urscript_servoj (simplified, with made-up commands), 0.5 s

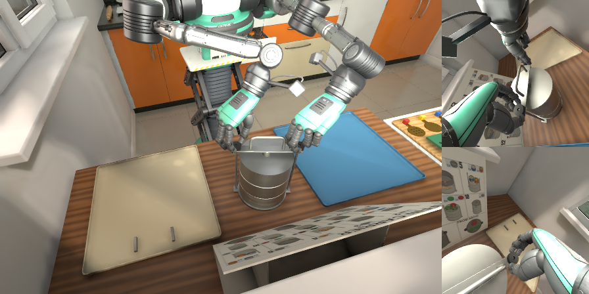R joints 106 20 -106 74 72 -103 128, 590 -155 205, 1 -1 -100, 23 -97 1, 19, tips 11 29 124, 24 63 125, 6 65 125, -10 43 56, -22 42 51. L joints 91 0 -67 23 99 -74 -63, 655 -6 206, 0 -1 -100, -18 98 -1, 19, tips 18 -30 124, 25 -66 126, 5 -61 125, -11 -43 56, -22 -42 51. Torso joints 253. Base. Camera 987 -325 624, -68 22 -70, 35 94 -5
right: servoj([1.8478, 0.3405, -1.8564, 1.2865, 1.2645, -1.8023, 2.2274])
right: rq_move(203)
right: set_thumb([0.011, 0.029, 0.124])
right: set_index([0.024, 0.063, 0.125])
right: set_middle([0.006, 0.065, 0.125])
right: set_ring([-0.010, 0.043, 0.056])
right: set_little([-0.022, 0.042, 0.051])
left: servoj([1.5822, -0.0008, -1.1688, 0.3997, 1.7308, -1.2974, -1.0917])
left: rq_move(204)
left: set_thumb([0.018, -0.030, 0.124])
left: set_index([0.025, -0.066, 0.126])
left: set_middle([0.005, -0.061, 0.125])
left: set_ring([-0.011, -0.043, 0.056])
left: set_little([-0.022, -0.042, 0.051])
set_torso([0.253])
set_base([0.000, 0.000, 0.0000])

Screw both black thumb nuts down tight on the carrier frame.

right: servoj([1.8475, 0.3391, -1.8561, 1.2839, 1.2659, -1.8039, 2.2292])
right: rq_move(167)
right: set_thumb([0.012, 0.022, 0.125])
right: set_index([0.025, 0.071, 0.125])
right: set_middle([0.006, 0.073, 0.126])
right: set_ring([-0.010, 0.043, 0.058])
right: set_little([-0.021, 0.040, 0.053])
left: servoj([1.5827, -0.0010, -1.1700, 0.4014, 1.7306, -1.3031, -1.0921])
left: rq_move(168)
left: set_thumb([0.017, -0.022, 0.124])
left: set_index([0.025, -0.072, 0.126])
left: set_middle([0.006, -0.072, 0.125])
left: set_ring([-0.011, -0.042, 0.058])
left: set_little([-0.022, -0.041, 0.052])
